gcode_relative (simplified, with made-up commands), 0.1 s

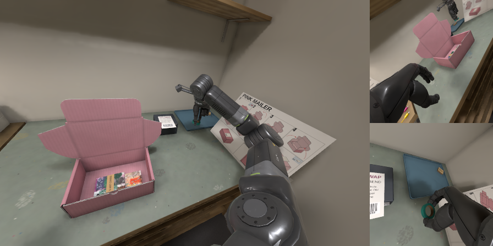R 422 -572 116, -11 7 -99, 33 -94 -11, 37, tips 15 19 124, 23 70 125, 6 71 125, -10 43 56, -22 42 51. L 433 141 118, 18 -27 -95, -51 80 -32, 40, tips 15 -20 125, 21 -75 125, 5 -75 125, -9 -38 58, -21 -38 54. Base. Head -50 26. Camera 153 -72 457, 47 -69 -55, -76 -64 15

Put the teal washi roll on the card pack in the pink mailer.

T1 G91 G1 X-2.9 Y19.2 Z3.0 A0.8 B-0.2 C3.9 S22.3
